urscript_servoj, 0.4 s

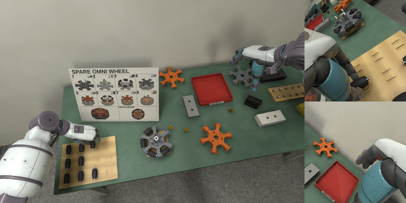R joints 104 62 -38 115 -112 98 -140, 705 -342 1104, 0 0 -100, 100 0 0, 119, tips 21 -14 152, 30 130 154, 6 130 155. L joints 121 55 -94 77 127 -78 -87, 774 341 833, 1 0 -100, 21 98 0, 8, tips 21 -37 153, 24 -75 155, 9 -54 82. Torso joints 325. Base. Camera 396 148 1687, 48 -16 -86, -36 -93 -3
servoj([1.8170, 1.0742, -0.6698, 2.0070, -1.9587, 1.7131, -2.4391]) # right
rq_move(0) # right
set_thumb([0.021, -0.014, 0.152]) # right
set_index([0.030, 0.130, 0.154]) # right
set_middle([0.006, 0.130, 0.155]) # right
servoj([2.1062, 0.9517, -1.6405, 1.3365, 2.2100, -1.3602, -1.5113]) # left
rq_move(239) # left
set_thumb([0.021, -0.037, 0.153]) # left
set_index([0.024, -0.075, 0.155]) # left
set_middle([0.009, -0.054, 0.082]) # left
set_torso([0.325])
set_base([0.000, 0.000, 0.0000])

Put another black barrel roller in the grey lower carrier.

servoj([1.8066, 1.0771, -0.6719, 2.0071, -1.9615, 1.7045, -2.4398]) # right
servoj([2.2273, 0.9245, -1.6440, 1.4570, 2.1653, -1.4086, -1.2951]) # left
rq_move(255) # left
set_thumb([0.022, -0.049, 0.150]) # left
set_index([0.025, -0.064, 0.152]) # left
set_middle([0.009, -0.056, 0.078]) # left
set_torso([0.329])
set_base([0.000, 0.000, -0.0002])
